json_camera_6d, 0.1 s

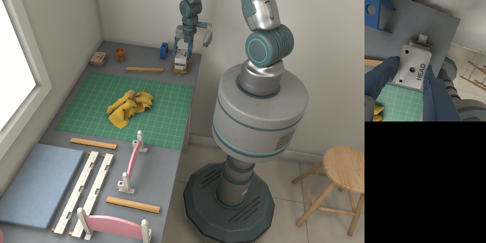R 24 -324 1497, -4 68 73, 99 15 -8, 55. Base. Camera 958, 5 -68 -73
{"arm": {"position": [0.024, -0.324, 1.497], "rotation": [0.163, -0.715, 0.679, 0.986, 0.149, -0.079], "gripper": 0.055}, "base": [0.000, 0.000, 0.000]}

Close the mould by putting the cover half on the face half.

{"arm": {"position": [0.025, -0.325, 1.500], "rotation": [0.163, -0.715, 0.679, 0.986, 0.150, -0.079], "gripper": 0.045}, "base": [0.000, 0.000, 0.000]}
